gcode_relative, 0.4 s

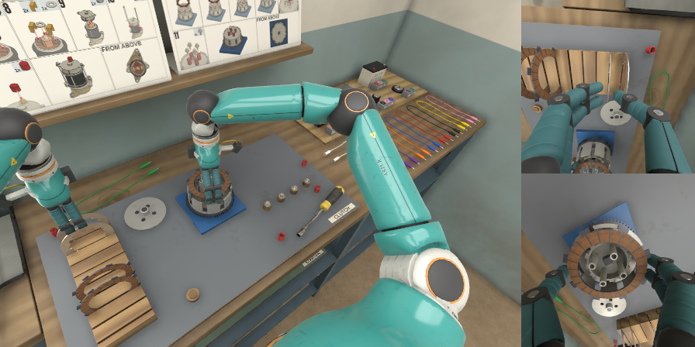R 577 -103 116, -1 -1 -100, -93 36 0, 106, tips 0 -64 146, 12 60 147, -12 58 147. L 612 207 156, -1 0 -100, 100 1 -1, 14, tips 0 16 145, 12 -15 147, -12 -15 147. Base. Camera 130 133 692, 50 -47 -73, -60 -79 9

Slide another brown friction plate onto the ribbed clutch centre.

T1 G91 G1 X0.0 Y0.0 Z0.0 A0.0 B0.0 C0.0 S91.5
T2 G91 G1 X0.1 Y0.5 Z-9.7 A0.2 B0.3 C0.0 S13.8
